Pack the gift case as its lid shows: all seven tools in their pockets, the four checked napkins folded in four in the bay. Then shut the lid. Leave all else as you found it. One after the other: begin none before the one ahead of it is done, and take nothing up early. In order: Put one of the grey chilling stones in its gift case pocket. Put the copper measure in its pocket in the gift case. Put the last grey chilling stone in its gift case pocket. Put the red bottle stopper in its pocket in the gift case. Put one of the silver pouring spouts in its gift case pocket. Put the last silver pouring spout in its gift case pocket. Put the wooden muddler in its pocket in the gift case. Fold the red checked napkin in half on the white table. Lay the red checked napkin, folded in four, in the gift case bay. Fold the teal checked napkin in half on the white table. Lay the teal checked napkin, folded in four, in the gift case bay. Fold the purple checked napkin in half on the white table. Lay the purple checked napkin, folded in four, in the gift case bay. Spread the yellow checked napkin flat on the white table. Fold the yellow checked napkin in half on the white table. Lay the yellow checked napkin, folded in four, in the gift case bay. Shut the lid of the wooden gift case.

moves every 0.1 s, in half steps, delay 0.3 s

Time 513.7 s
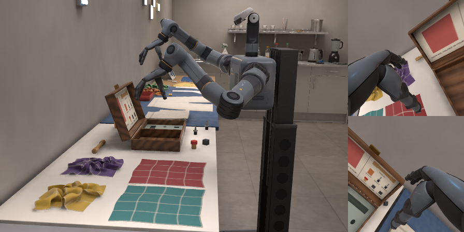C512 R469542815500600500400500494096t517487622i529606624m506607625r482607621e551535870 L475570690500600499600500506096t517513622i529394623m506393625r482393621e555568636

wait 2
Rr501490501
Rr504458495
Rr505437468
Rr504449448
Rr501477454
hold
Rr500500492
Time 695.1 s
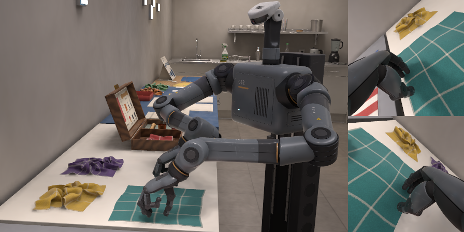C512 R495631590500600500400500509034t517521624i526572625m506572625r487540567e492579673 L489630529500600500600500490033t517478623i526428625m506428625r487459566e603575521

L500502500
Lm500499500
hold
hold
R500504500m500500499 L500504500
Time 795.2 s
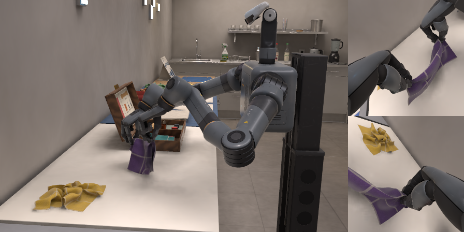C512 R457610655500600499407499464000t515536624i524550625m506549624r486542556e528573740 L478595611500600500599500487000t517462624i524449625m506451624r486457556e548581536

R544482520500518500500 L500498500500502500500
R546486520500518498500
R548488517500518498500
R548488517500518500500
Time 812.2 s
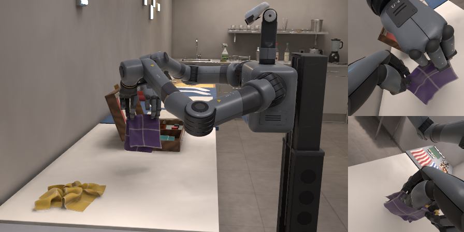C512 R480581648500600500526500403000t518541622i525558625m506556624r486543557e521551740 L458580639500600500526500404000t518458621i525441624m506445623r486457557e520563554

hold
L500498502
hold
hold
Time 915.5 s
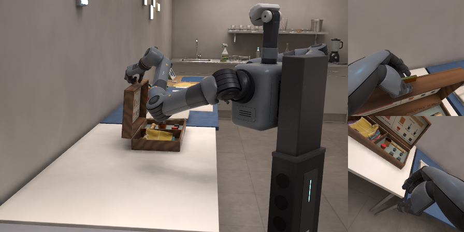C512 R583594803500600500402500521035t517521624i526573625m506572625r487540567e676524749 L453560760501577564599506491018t516471624i525436625m506436624r487460567e486575650

L532506499499500508500
L530504499499500508500
L530504497497500508500i500499500
L530504497497500508500m500499500
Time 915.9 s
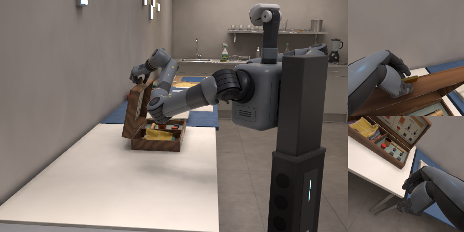C512 R583594802500600500402500521035t517521624i526573625m506572625r487540567e676524749 L459561760497578563599511491019t516471624i525436625m506436625r487460567e487576650

L530506497499500508500e500502498
L530506497499500508500e500500498
L530508497497500508500t500501500
L530508497497500508500
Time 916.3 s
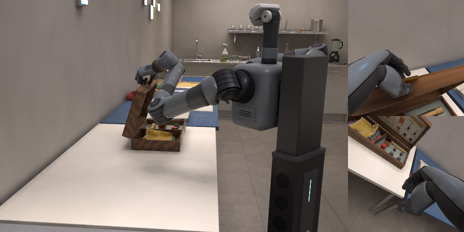C512 R583594803500600500402500521035t517521624i526573625m506572625r487540567e676524749 L465562759491578562598518491020t516471624i525435625m506435625r487460567e488578650

L528508497499500506500
L524508498499500506500
L522508498499498506500
L516506498498498504500
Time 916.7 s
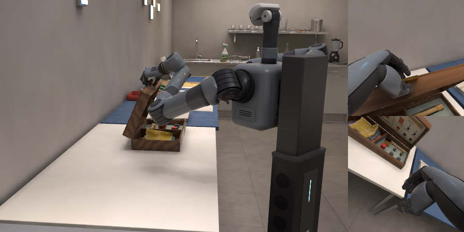C512 R583594803500600500402500521035t517521624i526573625m506572625r487540567e676524749 L472563759487579560597523491021t516472624i525435625m506435625r487460567e488579650

L512504501498500504500
hold
hold
hold
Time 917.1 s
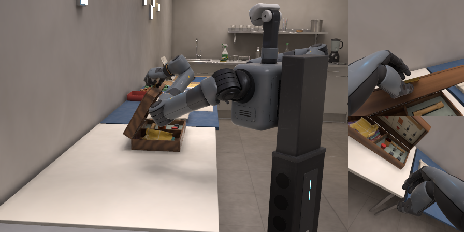C512 R583594802500600500402500521035t517521624i526573625m506572625r487540567e676524749 L475565758483579559596527492021t517472624i525435625m506435625r487460567e489579650

L500500498t501499500
hold
L504502500
L508504499500500502500
L514506499498500504500t499500500
L518506498499500506500t500501500i500499500m500499500
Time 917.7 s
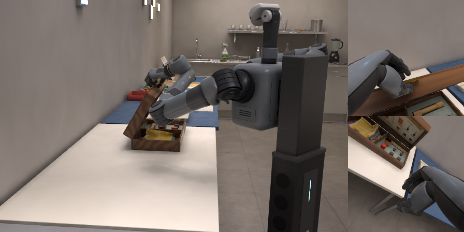C512 R583594802500600500402500521035t517521624i526573625m506572625r487540567e676524749 L476565758483579559596527491021t517472624i525435625m506435625r487460567e489580650

L522510498499500506500t499501500
L524512498499498508500t500501500
L526514497499498508500
L526514497499500508500
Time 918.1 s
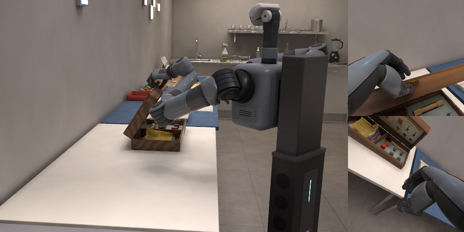C512 R583594803500600500402500521035t517521624i526573625m506572625r487540567e676524749 L479567758480579558595531491022t517473624i525434625m506434625r487460567e490580650

L526514497497500508500
L524514498497498508500i500499500e500500504
L524516498499498508500
L524516498499500508500m500499500
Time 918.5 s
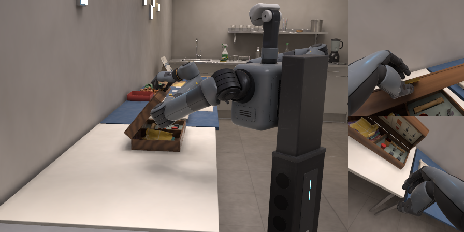C512 R583594803500600500402500521035t517521624i526573625m506572625r487540567e676524749 L484569758475578558593536491023t517473624i525434625m506434625r487460567e491582651

L524518498499500508500
L522518498499498508500t500500499
L522518498497498508500
L522518498497500508500i500499500
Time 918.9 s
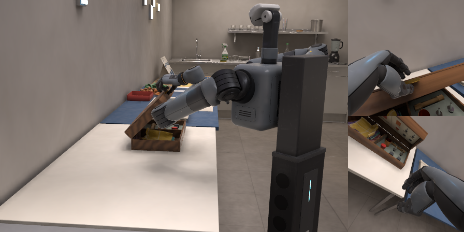C512 R583594802500600500402500521035t517521624i526573625m506572625r487540567e676524749 L489573757469577556590542492024t517474624i525433625m506433625r487460567e491582652

L522520498499500508500
L522520498499498508500t500500501m500499500
L520520498499498508500
L520520498499498508500
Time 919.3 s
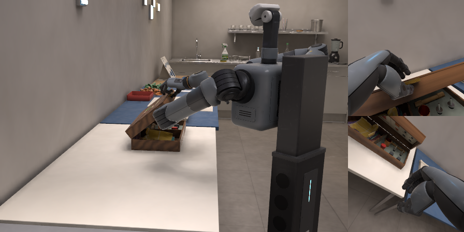C512 R583594803500600500402500521035t517521624i526573625m506572625r487540567e676524749 L494577757463575555587548492026t517475623i525432625m506433625r487460567e493584653

L518522498499498506500t500499500e505500506
L518522498499498506500i500499500m500499500
L518522498497500508500
L518524498497500508500t501500499
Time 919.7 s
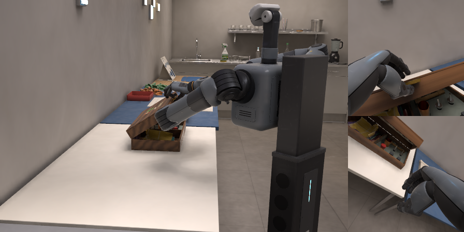C512 R583594803500600500402500521035t517521624i526573625m506572625r487540567e676524749 L498581756459574554585553493027t516476624i525432625m506432625r487460567e494585654

L516524498499498508500
L516524498499498508500
L516524498499498508500
L516524498499498508500i500499500m500499500
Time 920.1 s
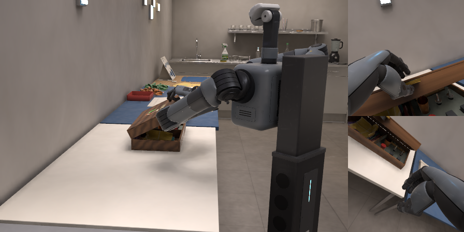C512 R583594803500600500402500521035t517521624i526573625m506572625r487540567e676524749 L502586756454572552581558492028t517476624i526431625m506431625r487460567e496586655

L514524499499498508500t500499500
L514524499499498508500
L512522499499500506500
L508518499498500504500t500499500e503500506
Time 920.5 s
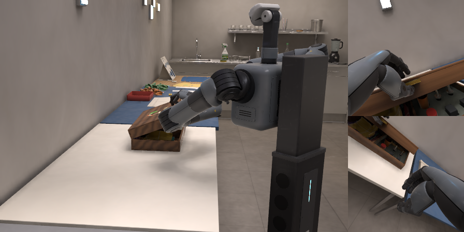C512 R583594803500600500402500521035t517521624i526573625m506572625r487540567e676524749 L505591756448569551577563493029t517477623i526431625m506431625r487460567e498588656

L506514499498498504500
L504510500
L502506500
hold
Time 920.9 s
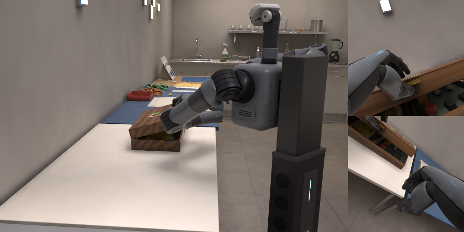C512 R583594802500600500402500521035t517521624i526573625m506572625r487540567e676524749 L507596756444567549574567493030t517477623i526430625m506430625r487460567e500589658

hold
Lt500498500
hold
L498500500
L496500498
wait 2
Lt500497500
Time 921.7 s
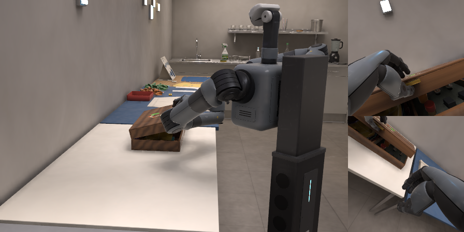C512 R583594803500600500402500521035t517521624i526573625m506572625r487540567e676524749 L508597756444567549574567493030t517477624i526430625m506430625r487460567e500589658

hold
L500502500500500502500i500499500
L500506500
L502512500498500502500t500498500m500499500
L504516500498498504500t500499500
L506520499499498506500
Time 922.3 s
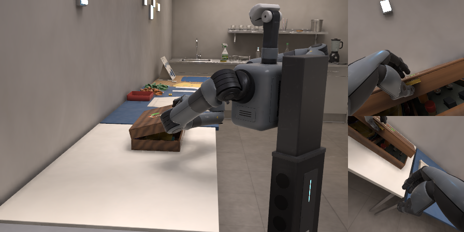C512 R583594802500600500402500521035t517521624i526573625m506572625r487540567e676524749 L508597756444566549574567493030t517477624i526430625m506430625r487460567e500589658

L506522499499498508500
L506522497t500500499i500499500
L506524497501498506500
L506524499501498508500m500499500e514516499
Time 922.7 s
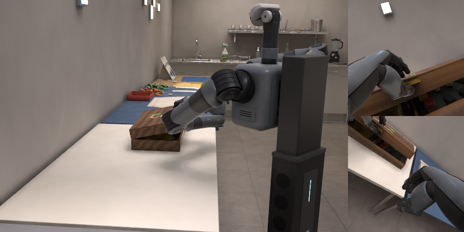C512 R583594802500600500402500521035t517521624i526573625m506572625r487540567e676524749 L509600755441565548572569493031t517477624i526429625m506429625r487460567e501590658

L504520500499500506500e516518496
L504516500498500504500t500499500e516518494
L504516500500498504500e516516496
L502514500500498504500e514514497
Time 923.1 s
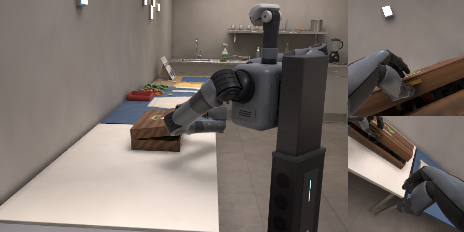C512 R583594803500600500402500521035t517521624i526573625m506572625r487540567e676524749 L510604755437562547568573494033t517478623i526428625m506429625r487460567e504593659

L502514500498500504500e514514495
L502510500500500504500t499499500e513514493
L500510500500500504500i500499500e514514495
L500510500e512514495
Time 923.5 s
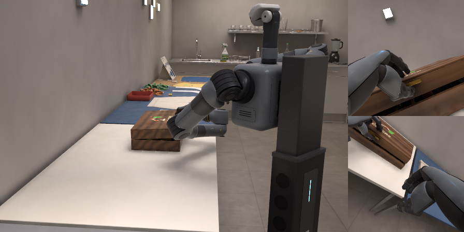C512 R583594803500600500402500521035t517521624i526573625m506572625r487540567e676524749 L511608755435560546565575494034t517479623i526428625m506428625r487460567e507596658

L500510500500500502500e512512495
L500510500500498502500t500498501e510510497
L500506500500500504500e506504499
L500506500500500504500t501497500
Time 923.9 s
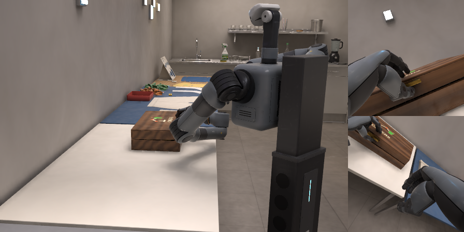C512 R583594802500600500402500521035t517521624i526573625m506572625r487540567e676524749 L511610755433558546563577494035t516480623i526428625m506428625r487460567e510599656

L500506498
L500506498500500502500
hold
Lm500501499
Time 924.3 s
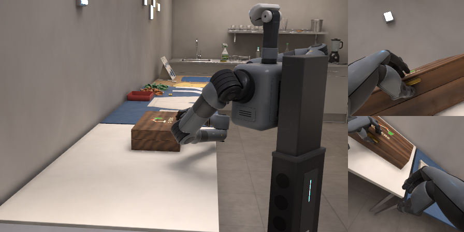C512 R583593803500600500402500521035t517521624i526573625m506572625r487540567e676524749 L511612755432557546562579495035t516479624i526427625m506428625r487460567e511600656

hold
hold
Rt500497500i500502500m500503500 L502498500500500496500t500502500i500499500m500500499
L508496499499500494500t499503500i500498500e510510497
Rt500495500i500504500m500504500 L516496498499502494500t499504500i500497500m500499500e514512497
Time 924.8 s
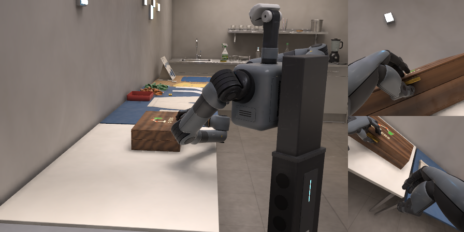C512 R583594802500600500402500521035t517521624i526573625m506572625r487540567e676524749 L512612755431556546561579495034t517478624i526427625m506426625r487460567e512600656

Rt500498500i500502500m500502500 L520494498501502494500t500503500
Rt500496500i500505500m500504500 L524492498503502494500t500504500i500497500m500497501
Rt500498500i500502500m500502500 L526492495503504492500t500502500i500499500
Rt500495500i500505500m500505500 L524480496503504488500t500504500i500496500m500496500
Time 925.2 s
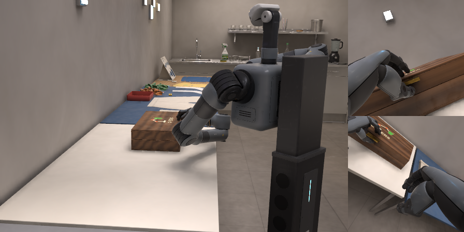C512 R583594802500600500402500521040t517518624i526575625m506576625r487540567e676524749 L513612755433559546563577494038t517480624i526426625m506426624r487460567e513602655

Rt500498500i500502500m500502500 L520468496503504486500t500502500i500499500m500498500
Rt500495500i500505500m500505500 L522458496504506482500t500506500i501495500m500495500
Rt500498500i500502500m500501500 L522454496502506482500t500502500i500499500m500498500
Rt500494500i500505500m500505500 L517452492497512490500t500506500i501493500m500493500e486492499
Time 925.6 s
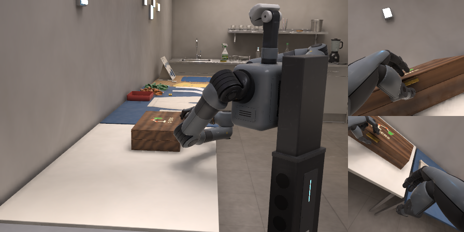C512 R583594803500600500402500521049t517514624i527580625m506580625r487540567e676524749 L519609754439563549569572494045t517484624i526422625m506422625r487460567e515603655

Rt500498500i500502500m500502500 L513454491492520501500t500501500i500498500m500498500
Rt500494500i501505500m500506500 L511454487488524505500t500507500i501493500m500494500
Rt500498500i500502500m500502500 L511452485486526505500t500503500i500498500m500498500
Rt500494500i501505500m500505500 L511452487487526507500t500508500i501493500m500493500
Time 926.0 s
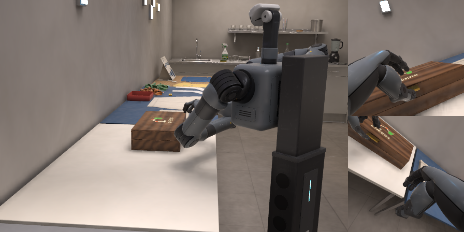C512 R583594803500600500402500521056t517511624i527583625m506583625r487540567e676524749 L523601754449568552576565490052t517488624i527419625m506418625r487460567e514603655

Rt500497500i500503500m500502500 L511452487489526507500t500503500i500498500m500497500
Rt500494500i501505500m500505500 L511454489488524505500t500507500i501493500m500493500e469480491
Rt500497500i500503500m500503500 L509458489488522505500t500503500i500497500m500497500e471478495
Rt500495500i500505500m500505500 L509464491490520505500t500507500i501493500m500493500e477482494
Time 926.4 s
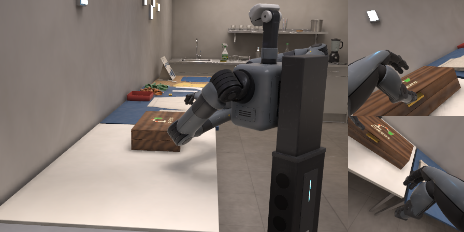C512 R583594802500600500402500521067t516505624i527589625m506589625r487540567e676524749 L526589751456572555568566468066t516495624i527412625m506412625r487460567e506599652

Ri500503500 L507470491494516503500t500504500i500497500m500496500e483488496
Rt501495500i500505500m500505500 L503480494496510502500t501504500i500496500m500496500
L504488496496506502500
R500498500 L502492498498504500500
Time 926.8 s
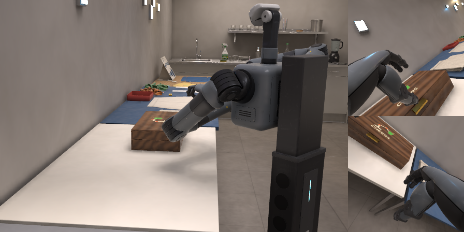C512 R583594803500600500402500521077t516500624i528594625m506593625r487540567e676524749 L529581749463575555559565452079t516501624i528405625m506405625r487460567e501595651

hold
hold
hold
hold
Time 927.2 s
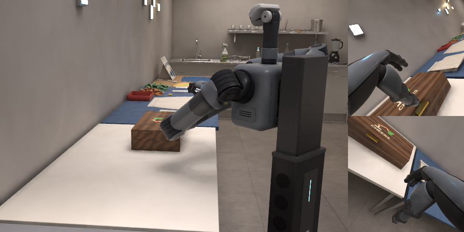C512 R583594803500600500402500521085t517496624i528598625m506597625r487540567e676524749 L529579748465575555557564448084t517504624i528403625m506403625r487460567e500594650

hold
hold
R498500498 L500500500
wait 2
R500500500 L500500500
hold
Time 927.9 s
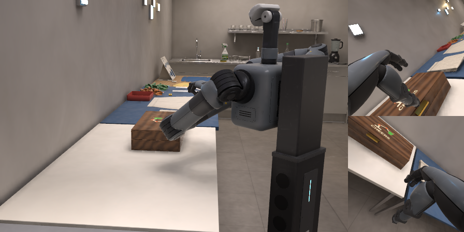C512 R583594802500600500402500521085t517496624i528598625m506597625r487540567e676524749 L529579748465575555557564448084t517504624i528403625m506403625r487460567e500594650

hold
hold
hold
hold
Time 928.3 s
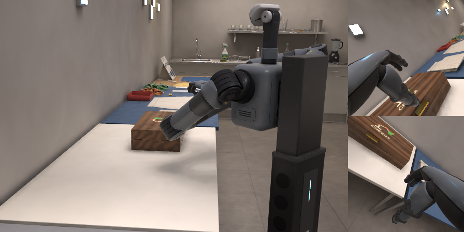C512 R583594802500600500402500521085t517496624i528598625m506597625r487540567e676524749 L529579748465575555557564448084t517504624i528403625m506403625r487460567e500594650

hold
hold
hold
hold
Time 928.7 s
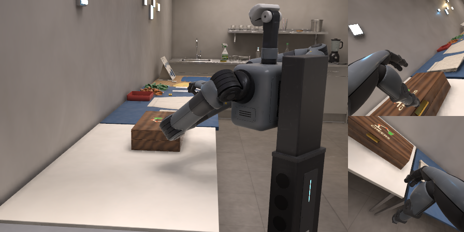C512 R583594802500600500402500521085t517496624i528598625m506597625r487540567e676524749 L529579748465575555557564448084t517504624i528403625m506403625r487460567e500594650

done
